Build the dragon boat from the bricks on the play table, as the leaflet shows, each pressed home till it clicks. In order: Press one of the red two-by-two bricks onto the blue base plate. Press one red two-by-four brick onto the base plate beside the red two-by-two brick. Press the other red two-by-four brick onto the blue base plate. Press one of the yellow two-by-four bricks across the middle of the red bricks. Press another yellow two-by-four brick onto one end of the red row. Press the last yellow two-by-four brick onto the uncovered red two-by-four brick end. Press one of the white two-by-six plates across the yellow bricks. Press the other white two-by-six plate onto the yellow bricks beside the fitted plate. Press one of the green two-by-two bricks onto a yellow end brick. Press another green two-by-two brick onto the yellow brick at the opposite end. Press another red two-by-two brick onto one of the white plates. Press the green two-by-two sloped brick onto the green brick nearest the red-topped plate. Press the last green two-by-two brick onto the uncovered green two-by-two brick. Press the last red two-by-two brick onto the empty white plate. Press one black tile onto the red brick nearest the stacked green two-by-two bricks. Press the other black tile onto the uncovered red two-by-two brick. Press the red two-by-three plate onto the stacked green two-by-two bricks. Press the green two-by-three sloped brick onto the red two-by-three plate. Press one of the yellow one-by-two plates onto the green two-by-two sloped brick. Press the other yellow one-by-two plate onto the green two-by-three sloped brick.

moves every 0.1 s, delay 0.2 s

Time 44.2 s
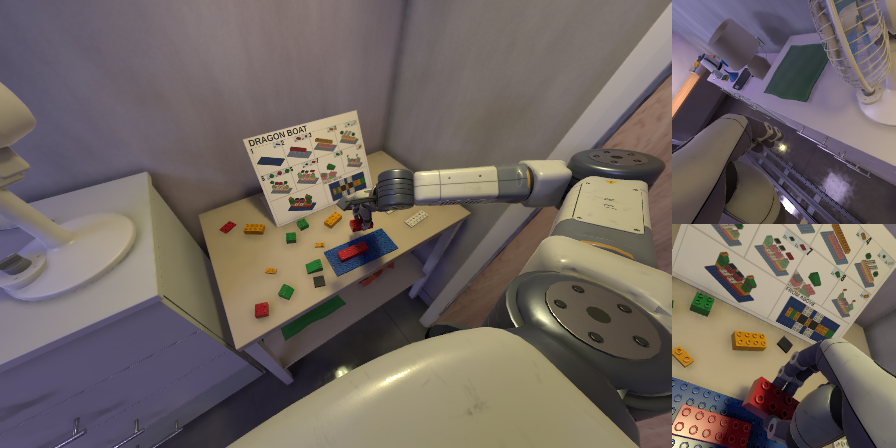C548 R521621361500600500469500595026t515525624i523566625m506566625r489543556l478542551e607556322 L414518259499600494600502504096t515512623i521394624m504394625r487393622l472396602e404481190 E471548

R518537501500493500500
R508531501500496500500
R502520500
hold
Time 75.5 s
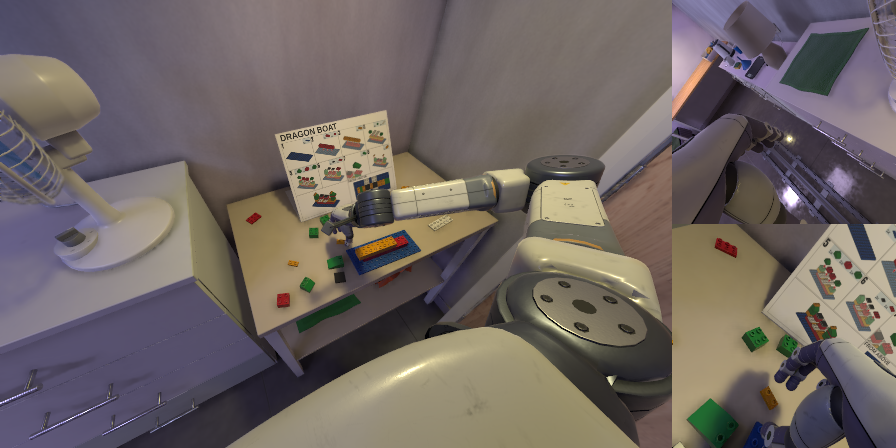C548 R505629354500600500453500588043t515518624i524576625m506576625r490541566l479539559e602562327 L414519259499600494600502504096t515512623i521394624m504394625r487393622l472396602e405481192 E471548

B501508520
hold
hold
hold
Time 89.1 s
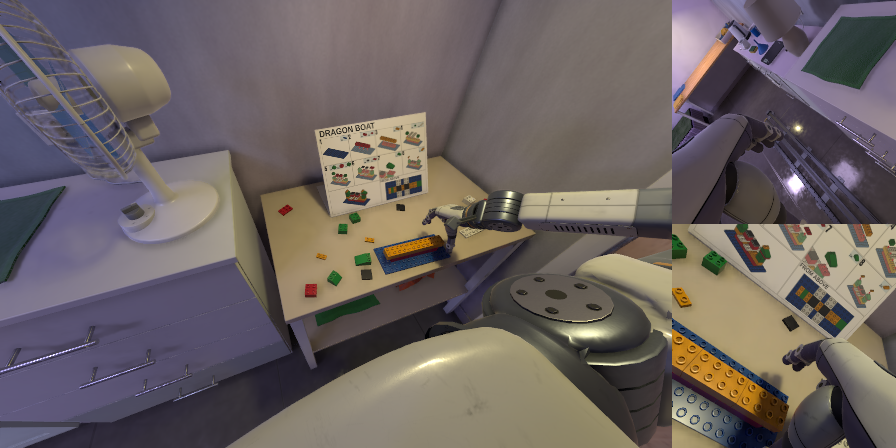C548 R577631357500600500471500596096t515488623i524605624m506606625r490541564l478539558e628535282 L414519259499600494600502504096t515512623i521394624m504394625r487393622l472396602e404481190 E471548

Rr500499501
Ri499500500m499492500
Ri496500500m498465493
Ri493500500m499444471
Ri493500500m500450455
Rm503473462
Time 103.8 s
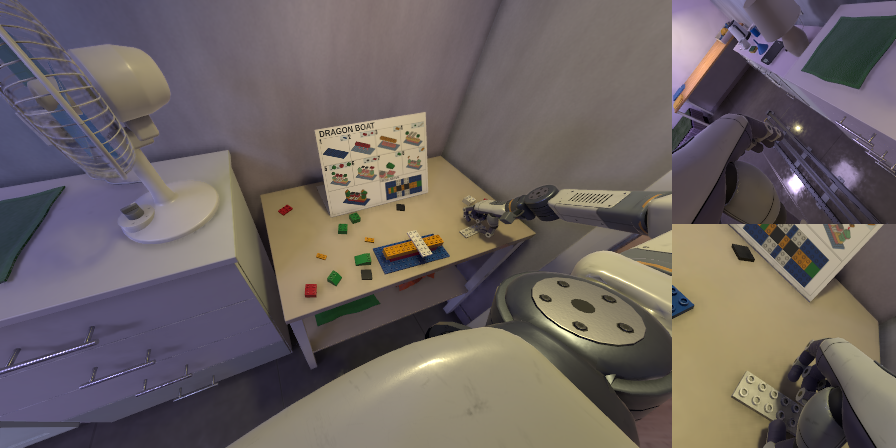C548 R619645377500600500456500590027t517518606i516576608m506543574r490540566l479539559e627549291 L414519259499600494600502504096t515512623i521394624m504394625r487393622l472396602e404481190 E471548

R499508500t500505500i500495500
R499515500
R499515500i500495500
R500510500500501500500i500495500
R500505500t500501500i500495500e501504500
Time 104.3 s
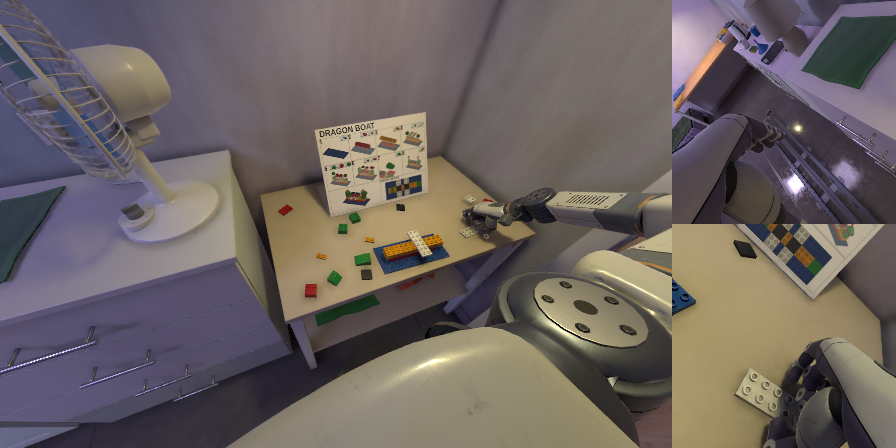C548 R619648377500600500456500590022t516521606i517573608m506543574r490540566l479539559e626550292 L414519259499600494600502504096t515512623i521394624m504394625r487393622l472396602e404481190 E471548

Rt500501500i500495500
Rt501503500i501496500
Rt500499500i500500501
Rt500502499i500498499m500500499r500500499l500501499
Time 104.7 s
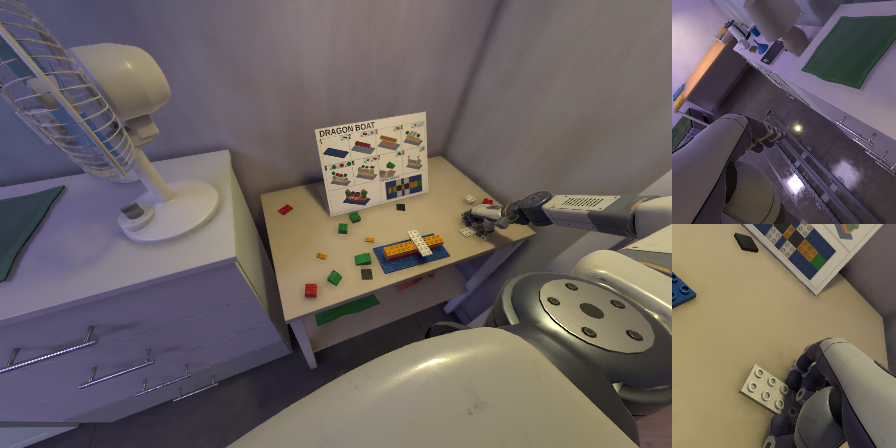C548 R619650377500600501457499590018t517523606i517567607m506543574r490540566l479539559e626551293 L414518259499600494600502504096t515512623i521394624m504394625r487393622l472396602e404481190 E471548

Rt500504498i500496498m500500497r500500497l500500497
Rt500505499l501500497
Rt500505499i501495499m500500497r500500497l501500497
Rm500500497r500500497l501501497
R499496499m500500497
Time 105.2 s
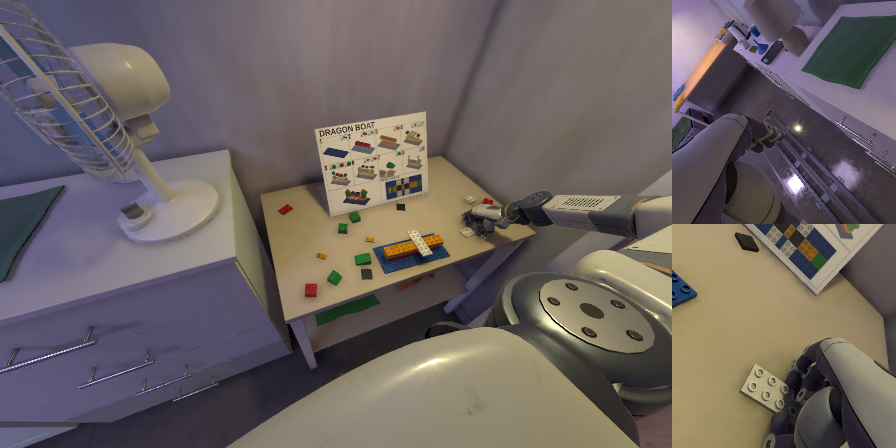C548 R619650377500600500456500590016t517524606i517567607m506544572r490540563l479539557e626551293 L414518259499600494600502504096t515512623i521394624m504394625r487393622l472396602e404481190 E471548

R498487499499498500500i501494498m500500497r500500497l500500498
R492478497500494500500m500500497r500501497l500500498
R482474493500489500500
R473476489500484500500m500500497r500501498l500501498
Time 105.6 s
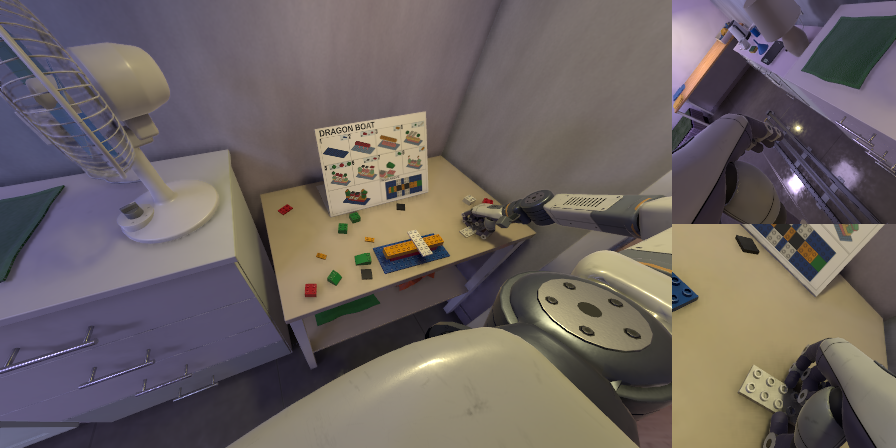C548 R619648376500600500456500590015t517525607i518567608m506544568r490540560l479540554e627550292 L414518259499600494600502504096t515512623i521394624m504394625r487393622l472396602e404481190 E471548

R469481488500481500500
R468486488500481501500
R467489488500481501500m500501498r500501499l500501499
R467490488500480501500
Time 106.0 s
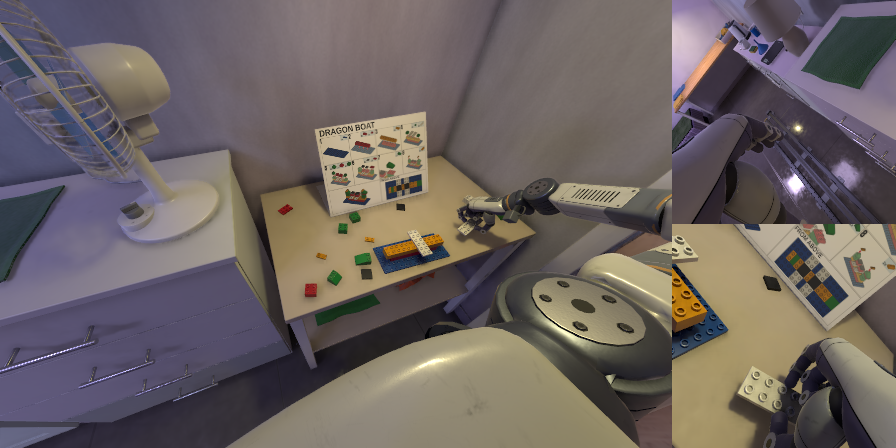C548 R610638373501600500439500579015t517525607i518567608m506544565r490541558l479540552e628547287 L414518259499600494600502504096t515512623i521394624m504394625r487393622l472396602e404481190 E471548

R468491487500480500500
R467492487499480500500r499501499
R468494487499481500500
R467495488500481501500
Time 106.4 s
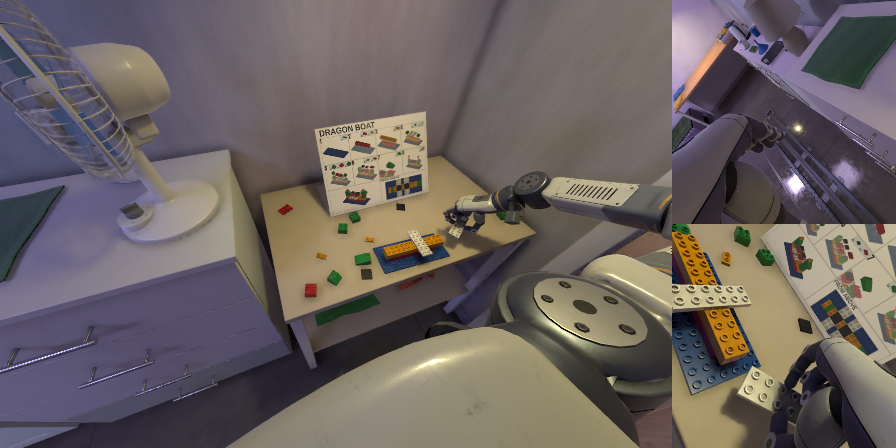C548 R596634368500600501419500559016t517525607i518567608m506545563r490542557l478541551e628546286 L414518259499600494600502504096t515512623i521394624m504394625r487393622l472396602e404481190 E471548

R468495488500480500500
R467496488500480500500
R468497487499481500500
R467498487499481501500
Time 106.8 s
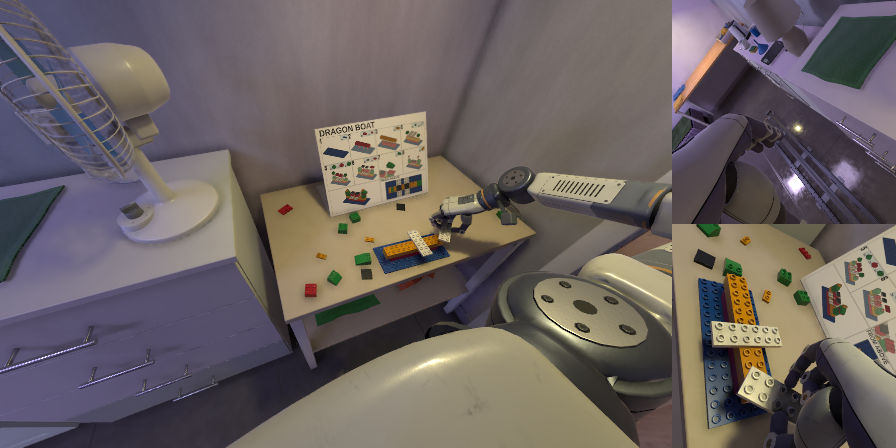C548 R583632362500600500406500535016t517525607i518567608m506545563r490542556l478541551e628547288 L414518259499600494600502504096t515512623i521394624m504394625r487393622l472396602e404481190 E471548

R467498487500480501500
R468499487500480500500
R468501488500481500500
R469502488500482500500
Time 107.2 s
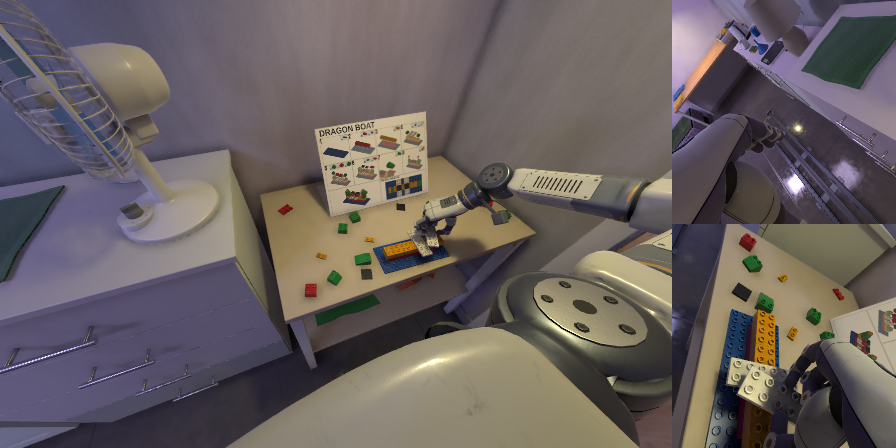C548 R570631357500600500400500508016t517525607i518567608m506545563r490542556l478541551e626548293 L414518259499600494600502504096t515512623i521394624m504394625r487393622l472396602e404481190 E471548

R471504489500483500500
R476506491499486500500
R482509493499489501500
R490509496500493501500
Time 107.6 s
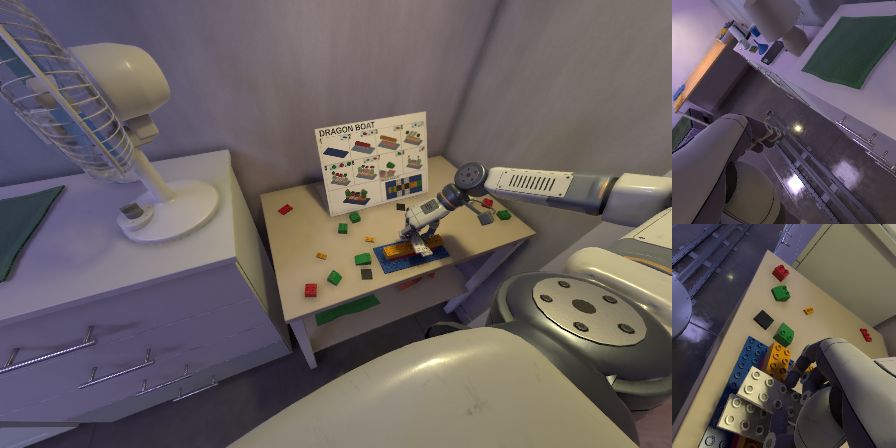C548 R557631352500600500402500482016t517525607i518567608m506545563r490542556l478541551e623550299 L414518259499600494600502504096t515512623i521394624m504394625r487393622l472396602e404481190 E471548

R496505498
hold
hold
R500500500
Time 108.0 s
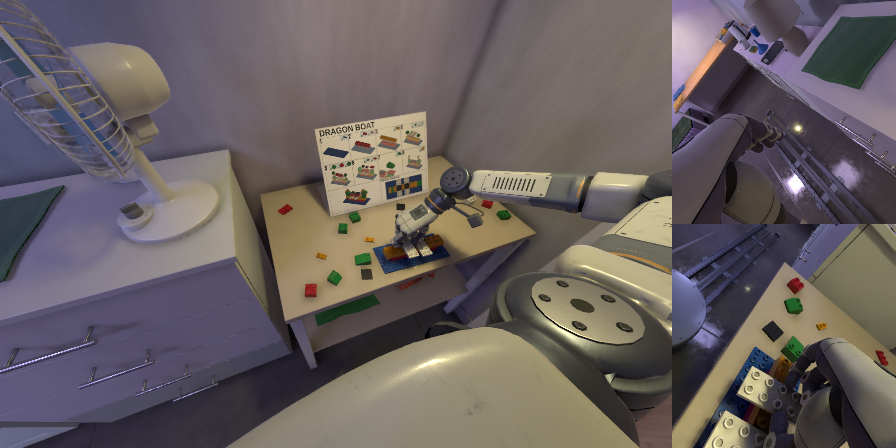C548 R552634350499600500404499471016t517525607i518567608m506545563r490542556l478541551e621552304 L414518259499600494600502504096t515512623i521394624m504394625r487393622l472396602e404481190 E471548

R500501500
R500505500500501499500
R500508500500502499500
R500508500
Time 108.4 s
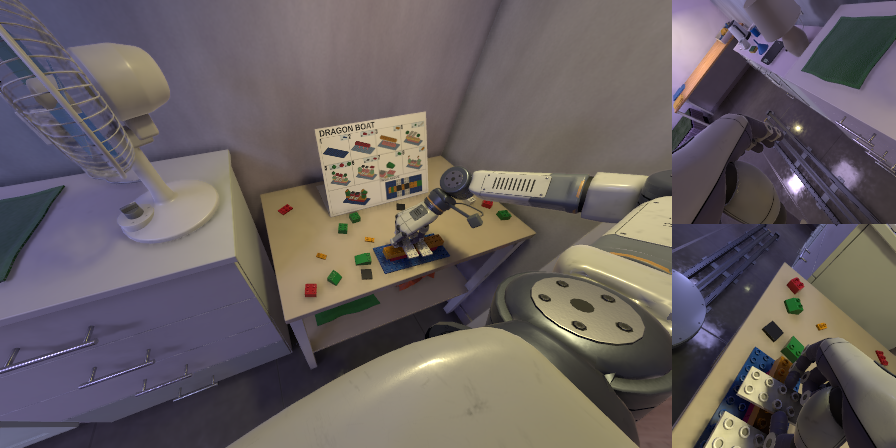C548 R552635350499600500404499471016t517525607i518567608m506545563r490542556l478541551e621552304 L414518259499600494600502504096t515512623i521394624m504394625r487393622l472396602e404481190 E471548

R500505501
hold
R500502502
R501502502
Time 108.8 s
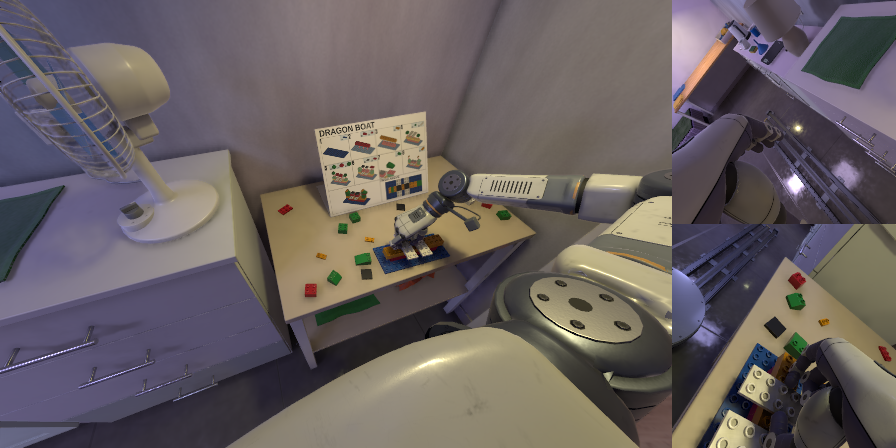C548 R552637350500600500404500473016t517525607i518567608m506545563r490542556l478541551e621552305 L414518259499600494600502504096t515512623i521394624m504394625r487393622l472396602e404481190 E471548

R502502500
R501502499
R500501498
R499501498
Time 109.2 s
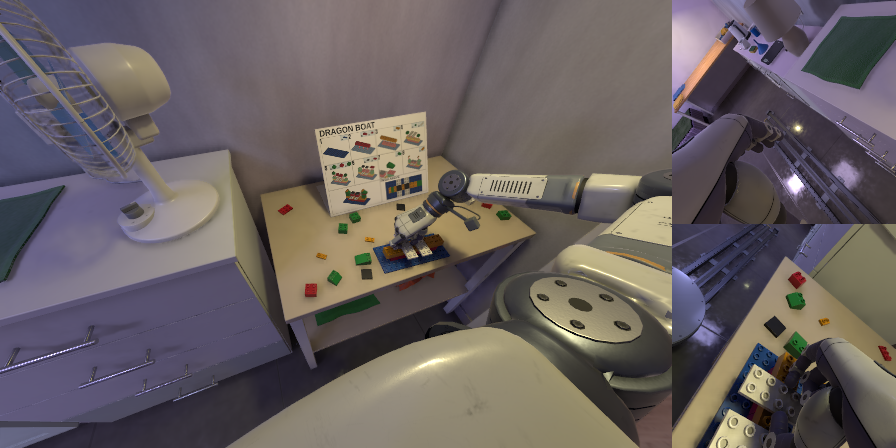C548 R552637350501600500404501473016t517525607i518567608m506545563r490542556l478541551e621552305 L414518259499600494600502504096t515512623i521394624m504394625r487393622l472396602e404481190 E471548

R498502500
R499502502
R500502502
hold
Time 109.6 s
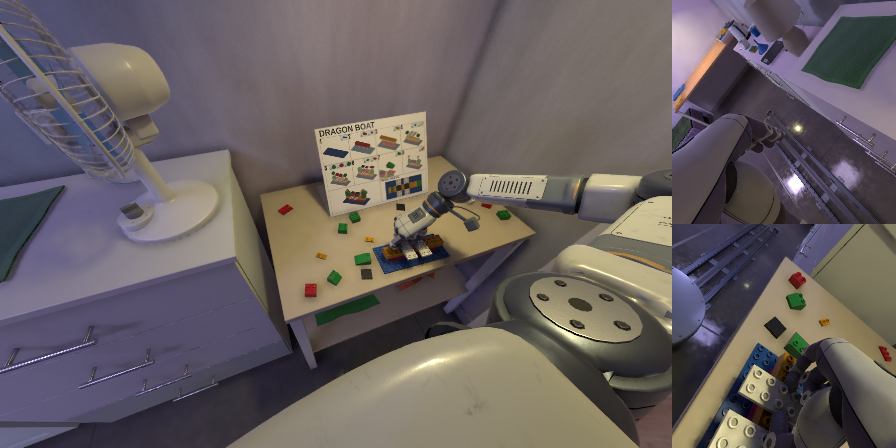C548 R552637350501600500404501473016t517525607i518567608m506545563r490542556l478541551e620552305 L414518259499600494600502504096t515512623i521394624m504394625r487393622l472396602e404481190 E471548

R501503500
R501504500
R501506500
hold
hold
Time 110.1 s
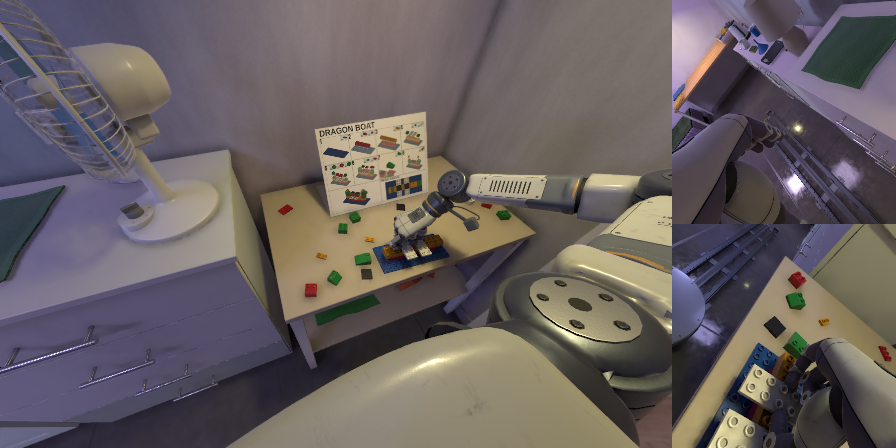C548 R552637351501600500404501473016t517525606i518567608m506545563r490542556l478541551e620553305 L414518259499600494600502504096t515512623i521394624m504394625r487393622l472396602e404481190 E471548

hold
R501504500t500502499i500497499
R501503500t500500501i500499500
R501502500t500498500i500502500
R501501500t500495501i500504500
R501500500t499493500i499506500m500499503r500499502l500499501
R501499500t499493500m500499506r501497503l501497503
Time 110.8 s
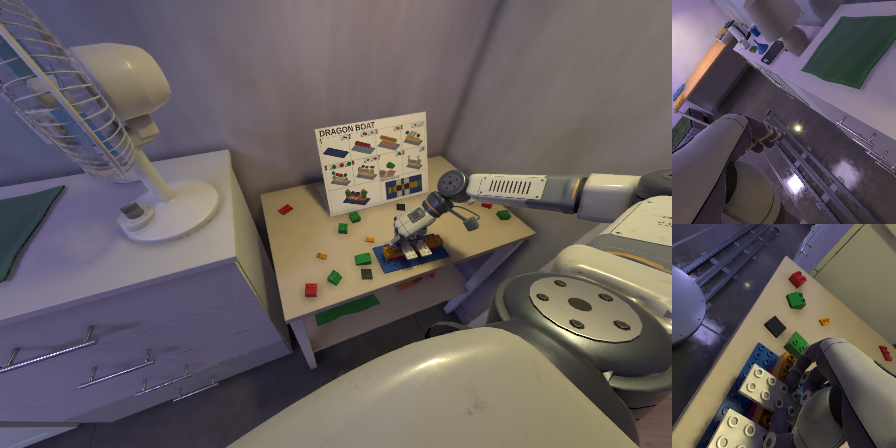C548 R552637350501600500404501473016t517525606i517568608m506545563r490542556l478541551e620552305 L414518259499600494600502504096t515512623i521394624m504394625r487393622l472396602e404481190 E471548

R499495499t499495500m500500507r500499506l501498505
R495492499t500497500m500500506r500499504
R485493497t500501500m500500505r500500503l500500502
R478496495t501503500m500500504r500500502l500501503
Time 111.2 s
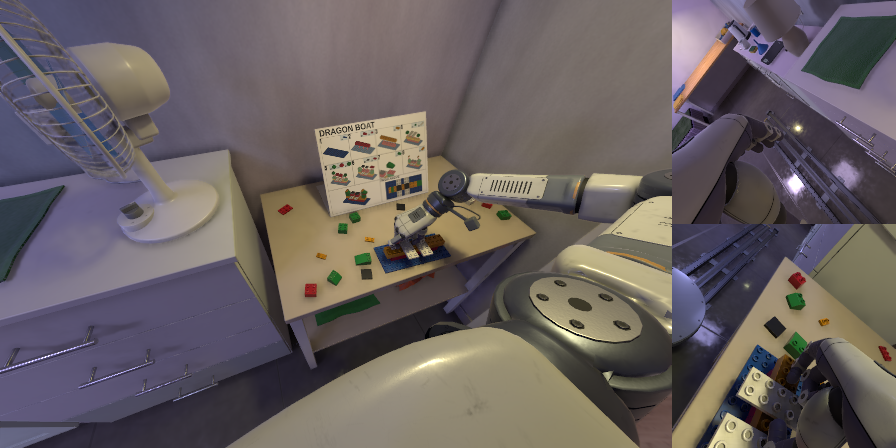C548 R552636350500600500404500473026t516518606i516574608m506544568r490540559l479539554e621552304 L414518259499600494600502504096t515512623i521394624m504394625r487393622l472396602e404481190 E471548

R482501496r500500502
R492506498t500501500r500500502
R500510501r500500502l500500501
R503512501t500500501r500500502
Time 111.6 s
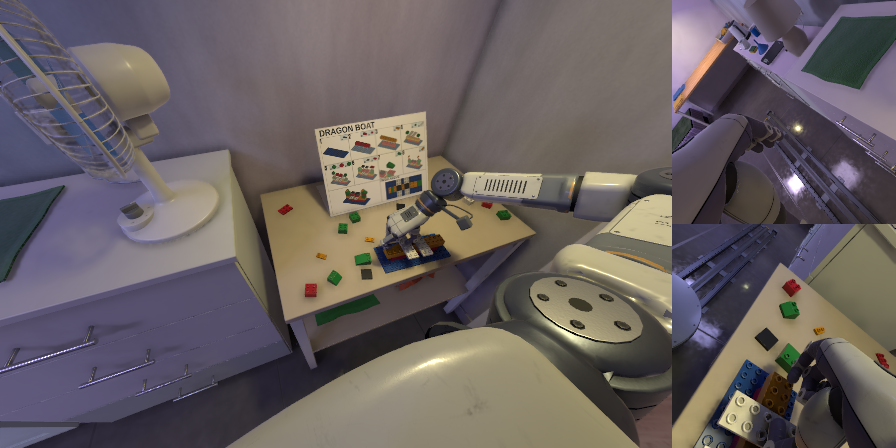C548 R545635349500600500404500473025t517519607i516574608m506544574r490540563l478540558e620553306 L414518259499600494600502504096t515512623i521394624m504394625r487393622l472396602e404481190 E471548

R503514501t500499501l500499501
R503516501
R503516501
R502514500t499497503
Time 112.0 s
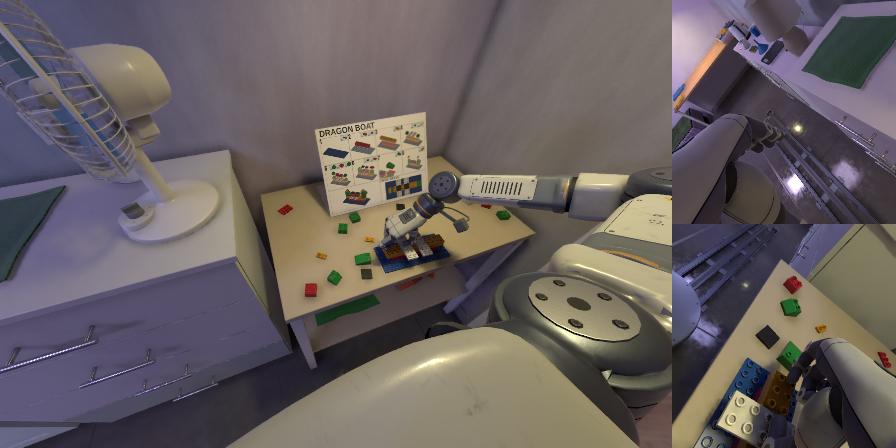C548 R546637350501600501404501473023t517521605i516574608m506544574r490540565l478540559e619554308 L414518259499600494600502504096t515512623i521394624m504394625r487393622l472396602e404481191 E471548

R499504498t498496503l501500500
R498495497t498495504
R498493498t498495503
Rt498497502
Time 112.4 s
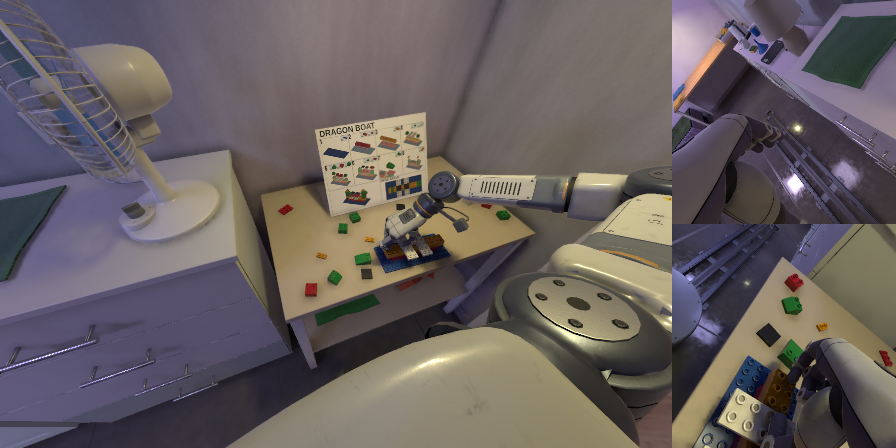C548 R546637350502600501404502473022t517522605i516574608m506544574r490540566l478539559e619553308 L414518259499600494600502504096t515512623i521394624m504394625r487393622l472396602e404481190 E471548

Rt500501500
Rt501502499
hold
R500497501t500501499
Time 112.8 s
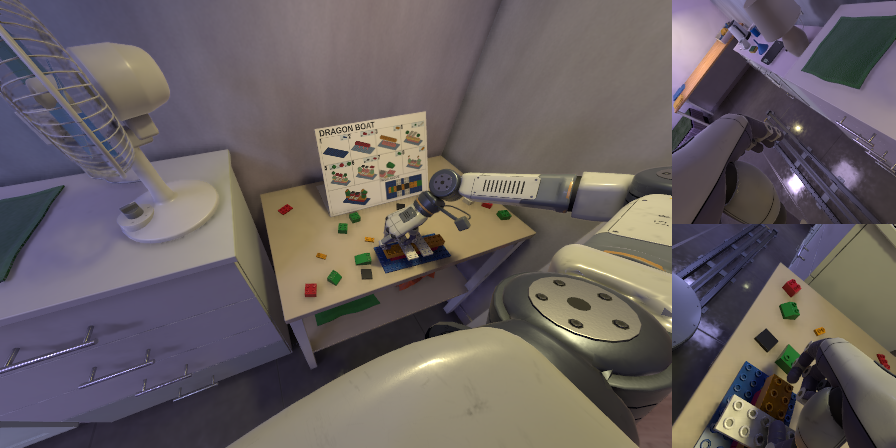C548 R545635349500600500404500473027t515517608i516574608m506544574r490540566l479539559e619553307 L414518259499600494600502504096t515512623i521394624m504394625r487393622l472396602e404481190 E471548

R500491500
R500486500
R500485500
R500489500
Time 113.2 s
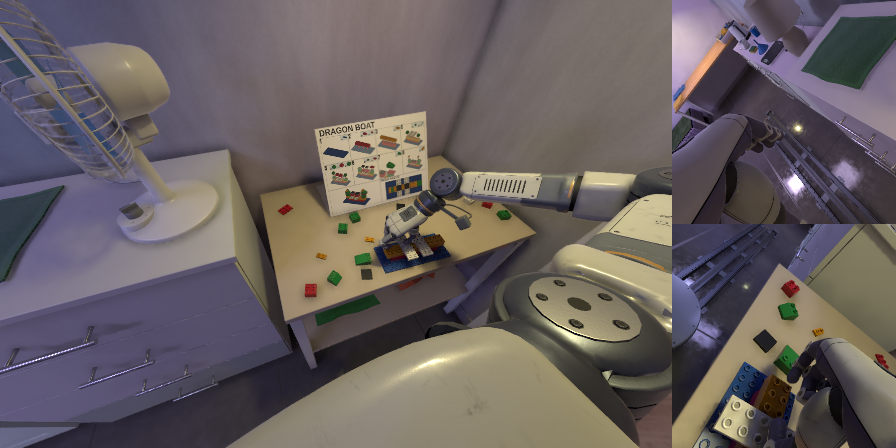C548 R545633348500600500404500473025t516519607i516574608m506544574r490540566l479539559e620553306 L414518259499600494600502504096t515512623i521394624m504394625r487393622l472396602e404481190 E471548

hold
R500499500
hold
hold
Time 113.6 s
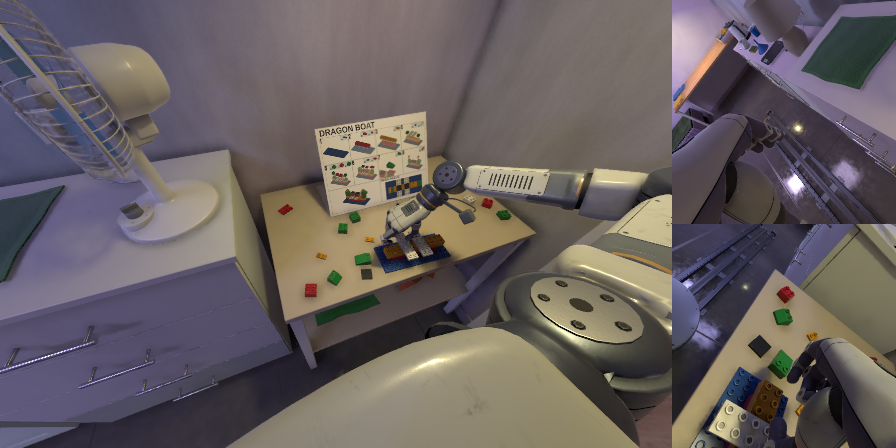C548 R545629349500600500404500473025t516520607i516574608m506544574r490540566l479539559e621552305 L414518259499600494600502504096t515512623i521394624m504394625r487393622l472396602e404481190 E471548

Rt500500501i500501502m500500501
Rt501496508i500507510m499501512
Rt503485515i501519516m498514535
Rt499475515i505526513m499537547
Rt499474508i507522506m501557537
Rt498484502m502549517
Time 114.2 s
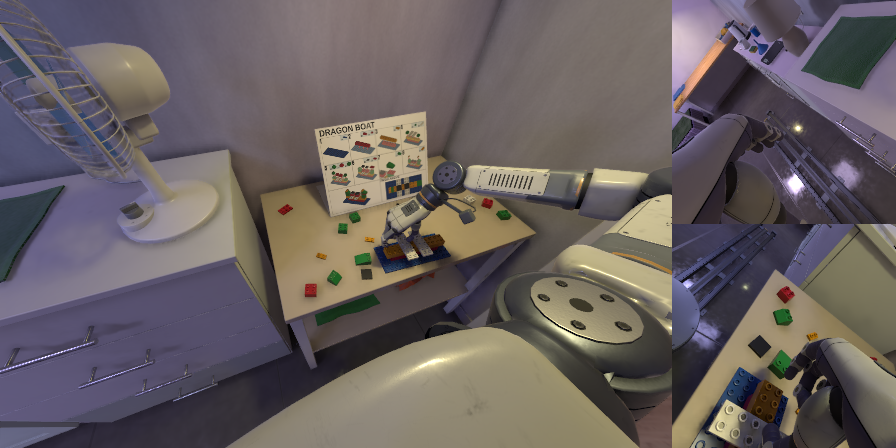C548 R545629348500600500404500473043t518510619i516588622m505549599r490540566l479539559e621552305 L414518259499600494600502504096t515512623i521394624m504394625r487393622l472396602e404481190 E471548

Ri503504499m502528502
Rt499497499i501501500m500511499
hold
R499499501t499509501i500492501m500494500
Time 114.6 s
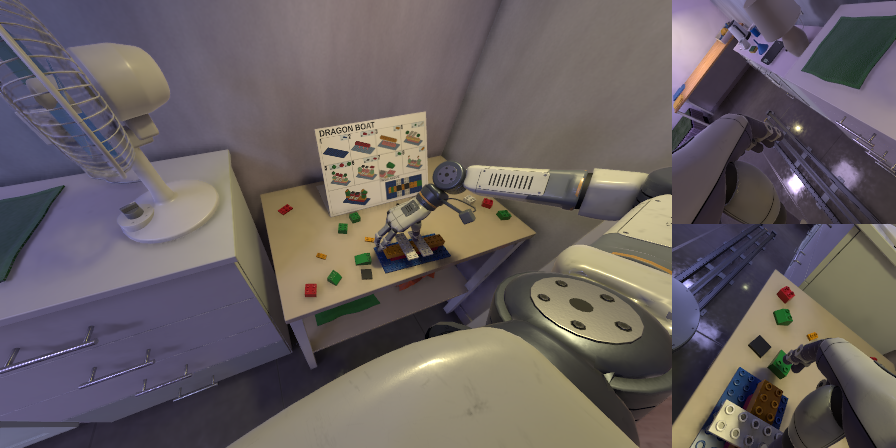C548 R545629348500600500404500473096t516490624i523605624m506604625r490540566l479539559e621552305 L414518259499600494600502504096t515512623i521394624m504394625r487393622l472396602e404481190 E471548

R494498504500502500500t499517501i500485501m500488500
R487497509500503500500t500516501i500486500m500488500
R478498515500505500500t500513500i501489500m500488500
R471501520500507500500i501488500m500488500e486506523
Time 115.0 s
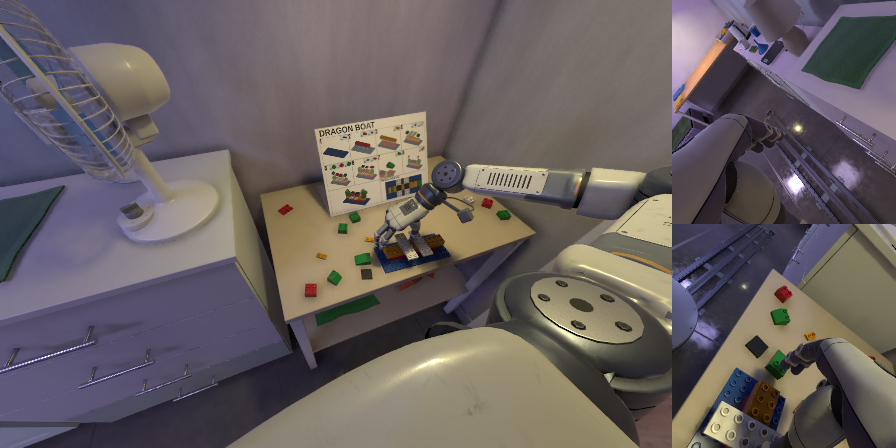C548 R544628350500600500403500475080t515501624i523594625m506597625r490540566l479539559e620552305 L414518259499600494600502504096t515512623i521394624m504394625r487393622l472396602e404481190 E471548

R467504524500508500500t500508500i500494500m500488500e481506528
R466505525500509500500i500495500m500495500e478505528
R464506525500509500500i500497500m500495500
R464507524501509500500t500503500i500497500m500499500
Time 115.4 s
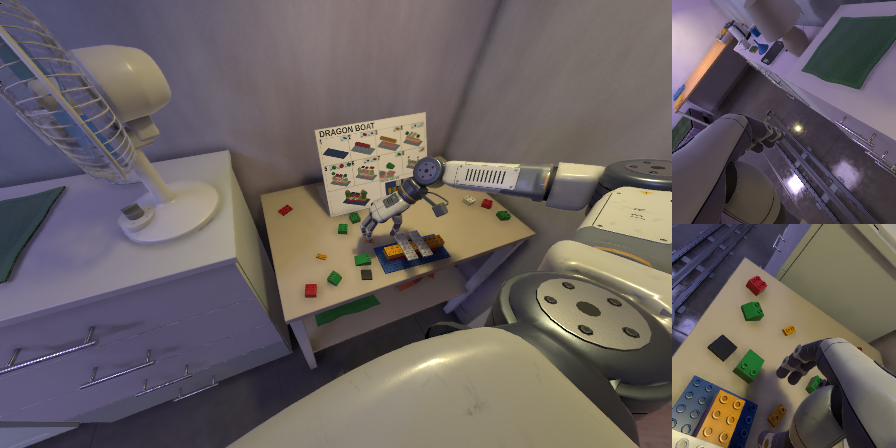C548 R532630358500600500401500484056t515511624i524583625m506583625r490540566l479539559e615555313 L414519259499600494600502504096t515512623i521394624m504394625r487393622l472396602e404481190 E471548

R465508524501508501500t500501500m500497500
R465508525501509501500t500504500i500498500
R468509523500508500500t500499500i500499500m501500500
R471509520500507500500t500499500m500499500
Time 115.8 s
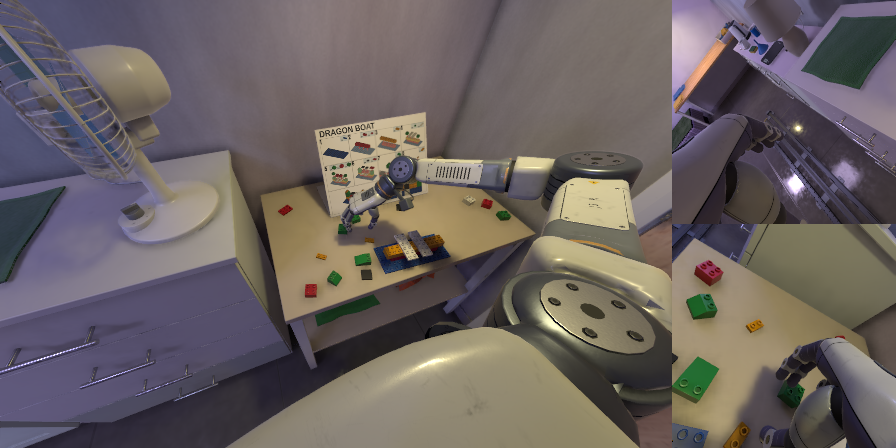C548 R518633368500600500400500496051t515515624i524580625m506580625r490540566l479539559e604558324 L414519259499600494600502504096t515512623i521394624m504394625r487393622l472396602e404481190 E471548

R479509515501505500500e479503515
R486508510501504500500
R493504505
R498502502
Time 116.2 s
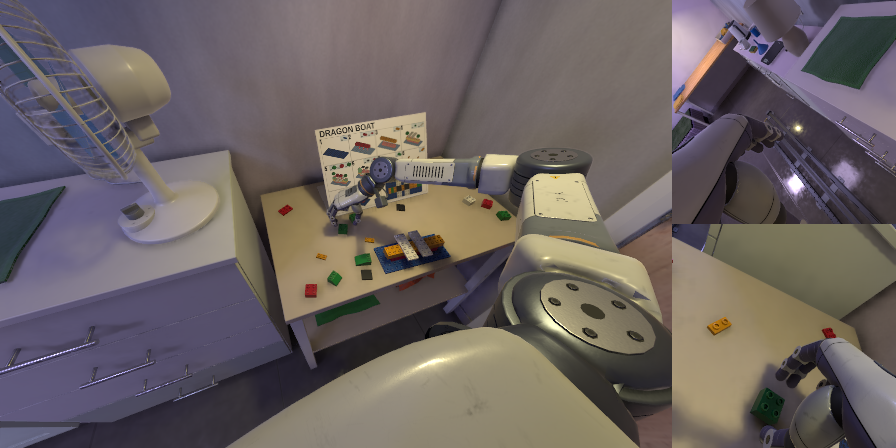C548 R507636375500600500400500505050t515514624i524579625m506579625r490540566l479539559e595561332 L414519259499600494600502504096t515512623i521394624m504394625r487393622l472396602e404481190 E471548

hold
R500500500
hold
R500505499t500505500i500495500m500495500
R500514499
R500518500i500495500m500495500
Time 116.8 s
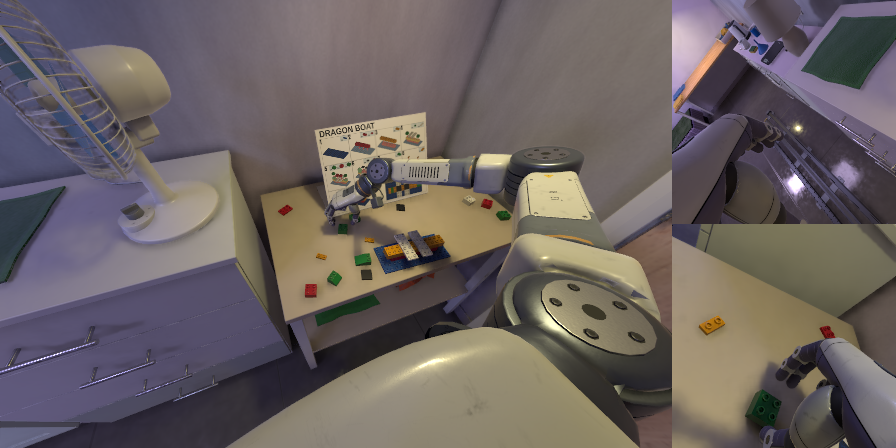C548 R506637376500600500400500506050t515514624i524579625m506579625r490540566l479539559e592561333 L414519259499600494600502504096t515512623i521394624m504394625r487393622l472396602e404481190 E471548

R499515500t500504500i500495500m500495500
R500510500500501500500t500504500i500495500m500495500
Ri500495500m500495500
Rt500504500i500495500m500495500
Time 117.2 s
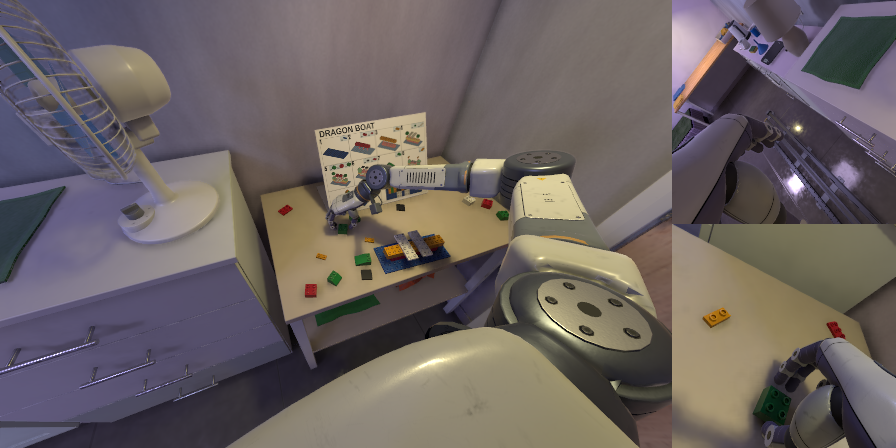C548 R506643376500600500400500506039t515519624i524573625m506573625r490540566l479539559e591563333 L414519259499600494600502504096t515512623i521394624m504394625r487393622l472396602e404481190 E471548

Rt500504500i500495500m500495500
Rt500504500i500495500m500495500
Rt500504499i500498499m500498499
Rt501514496i499494498m500494497r500501498l500500498
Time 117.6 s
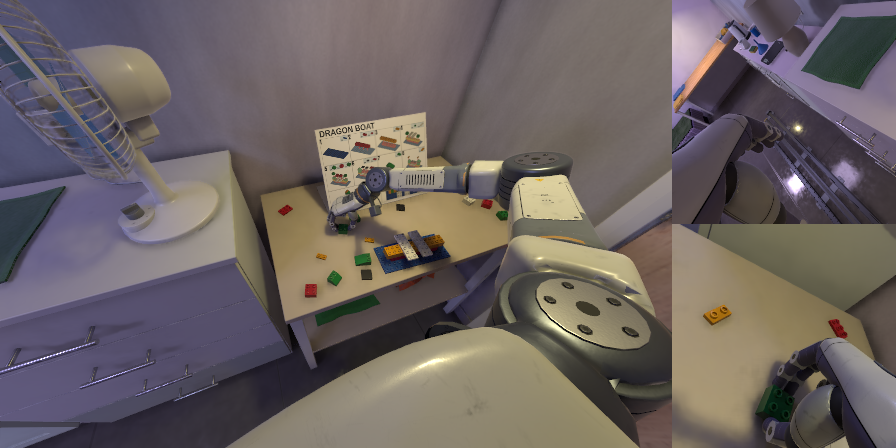C548 R506644376500600500400500507029t515523625i524567626m506567626r490540566l479539559e591564334 L414519259499600494600502504096t515512623i521394624m504394625r487393622l472396602e404481190 E471548

Rt502524493i498490497m500490496r500500497
Rt502526492i498488496m500489495l501500497
Ri498487496m499488495r500500497
Rr500500497l501501498
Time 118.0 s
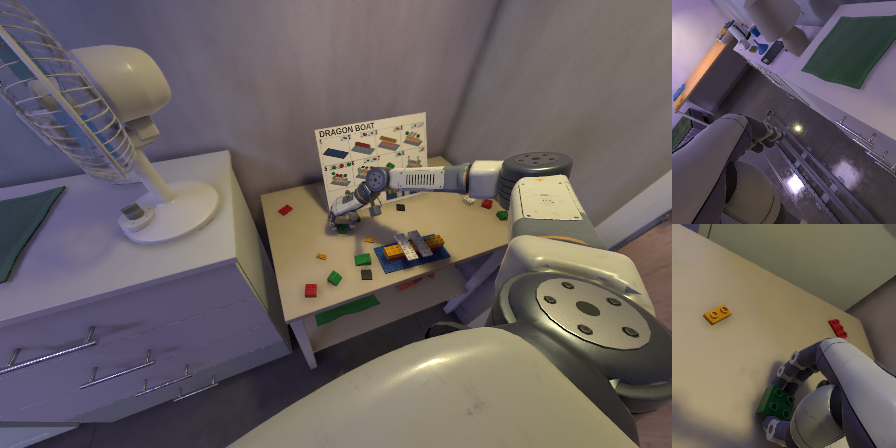C548 R506644376500600500400500507026t516525624i524566625m506566625r490540564l479539558e591564334 L414519259499600494600502504096t515512623i521394624m504394625r487393622l472396602e404481190 E471548

R500499500l500500498
R502494499500502500500r500500497l500500498
R505488496500505500500
R511487492500510500500r500501497l500501498
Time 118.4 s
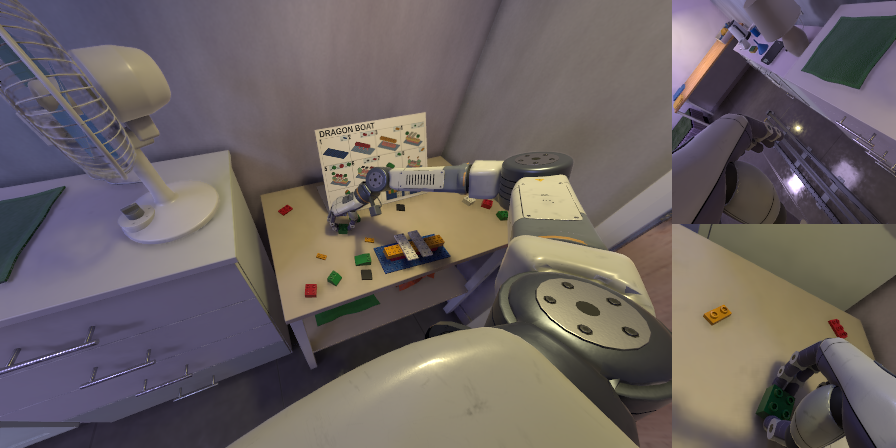C548 R506644376500600500400500507026t515525624i523566625m506566625r490540561l479539555e591564334 L414519259499600494600502504096t515512623i521394624m504394625r487393622l472396602e404481190 E471548

R516488487500515500500
R520489484500519500500
R520489484500520500500r499501499l500501498
R521489483500521500500
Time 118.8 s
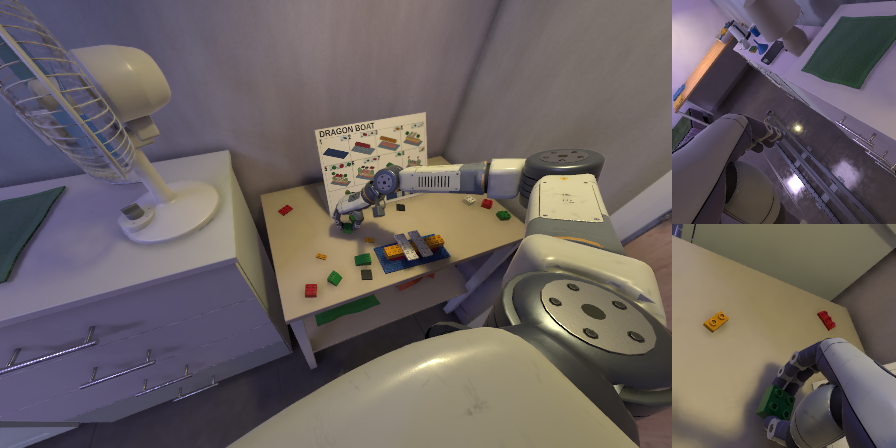C548 R511639372500600500403500523026t515525624i523566625m506566625r490541558l479540553e598560330 L414519259499600494600502504096t515512623i521394624m504394625r487393622l472396602e404481190 E471548

R521489483500521500500
R521489483499521500500r500501499l500501499
R521490483499522500500
R521491483500522500500
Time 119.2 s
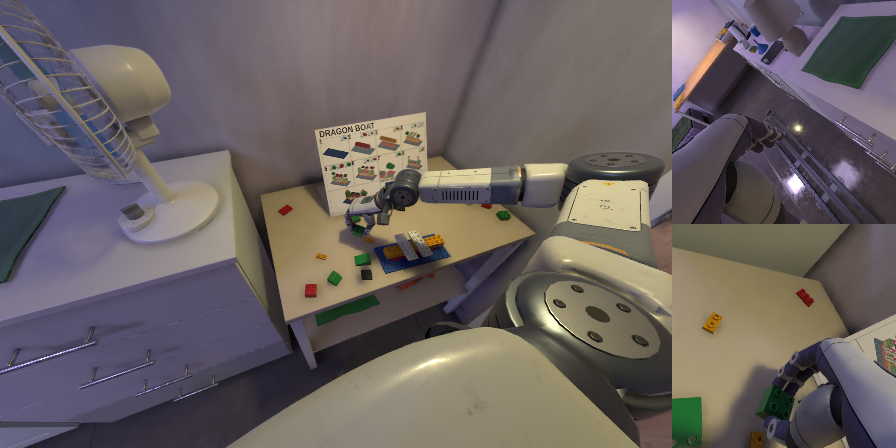C548 R519634365500600500413500550026t515525624i523566625m506566625r490542557l478541551e608556321 L414519259499600494600502504096t515512623i521394624m504394625r487393622l472396602e404481190 E471548

R521491483500521500500
R521491484500521500500
R521491484500521500500
R521493483500521500500
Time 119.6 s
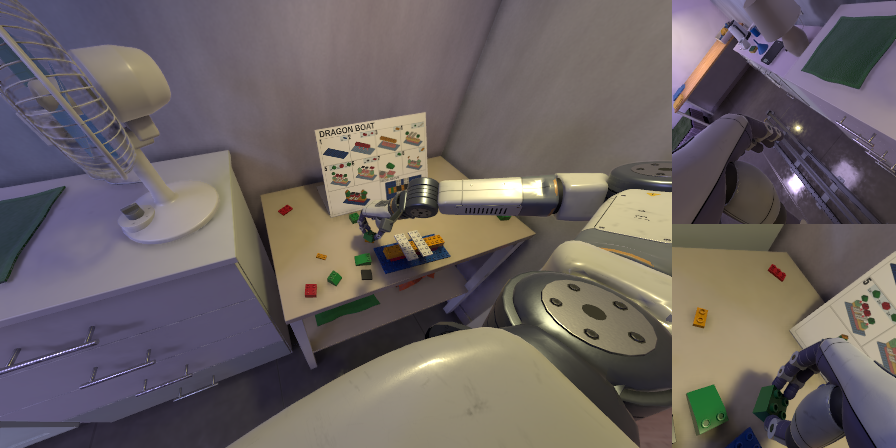C548 R528630358500600500432500573025t515525624i523566625m506564624r490542556l478542550e616554311 L414519259499600494600502504096t515512623i521394624m504394625r487393622l472396602e404481190 E471548

R521494483499521500500m500491497r500501500
R519497484499519500500
R517500487500517500500
R514504490500513500500
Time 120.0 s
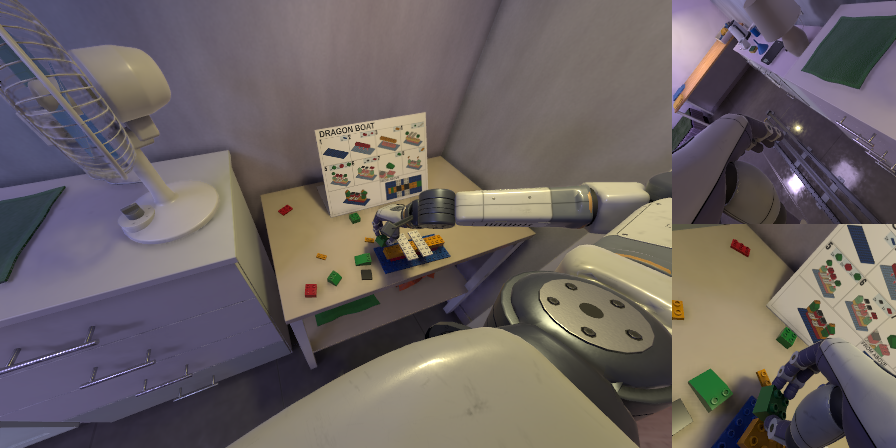C548 R536627352500600500456500590025t515526624i523566625m506564624r490543556l478542550e621552303 L414519259499600494600502504096t515512623i521394624m504394625r487393622l472396602e404481190 E471548

R510507493500510500500
R505506496
hold
hold
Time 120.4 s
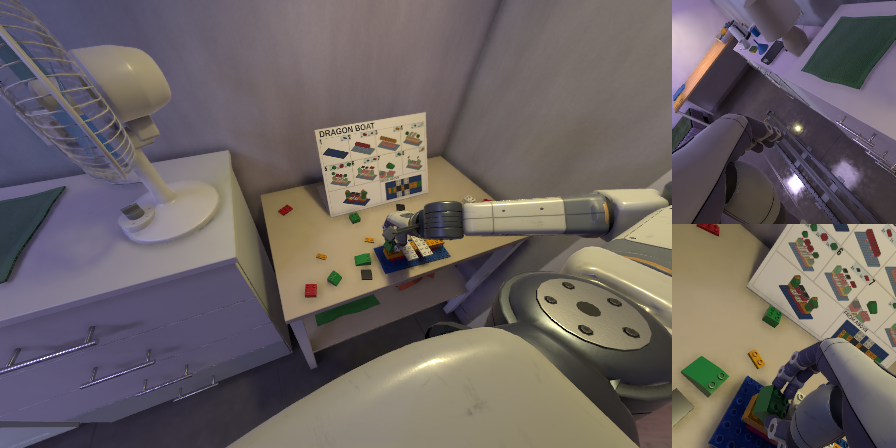C548 R541629348499600500472499596025t515526624i523566625m506564625r490543556l478542550e623551300 L414519259499600494600502504096t515512623i521394624m504394625r487393622l472396602e404481190 E471548

R500502499502500495500
R499502498505501490500
R497503498508501487500
R496503498510500485500
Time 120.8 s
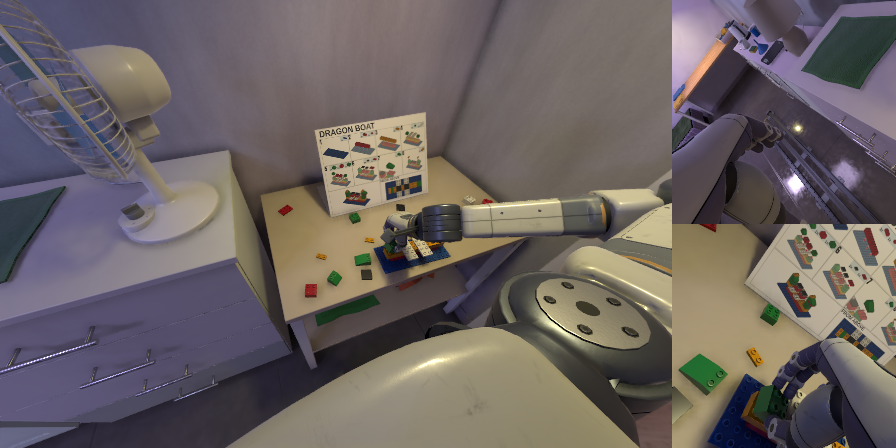C548 R542629348503600503473498596025t515526624i524566625m506564625r490543556l478542550e623551301 L414519259499600494600502504096t515512623i521394624m504394625r487393622l472396602e404481190 E471548

R497504499510500485500
R497504499509501488500
R498503499505501493500
R499501499502500497500
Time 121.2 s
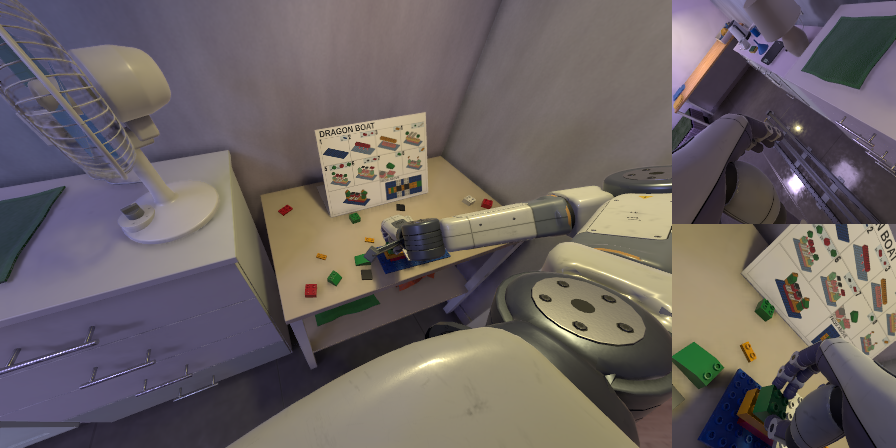C548 R541630347523596516473491596025t515526624i524566625m506564625r490543556l478542550e617555311 L414519259499600494600502504096t515512623i521394624m504394625r487393622l472396602e404481190 E471548

hold
hold
hold
R500500501501500499500e497498504
R500500501502500498500
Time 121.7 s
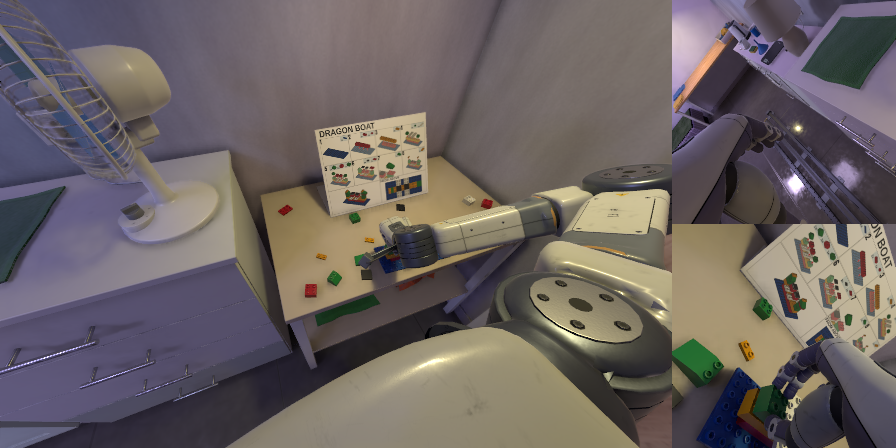C548 R541631347527594519472489595025t515526624i524566625m506564625r490543556l478542550e613558315 L414519259499600494600502504096t515512623i521394624m504394625r487393622l472396602e404481190 E471548

R500501501
R500503500
hold
R500502501
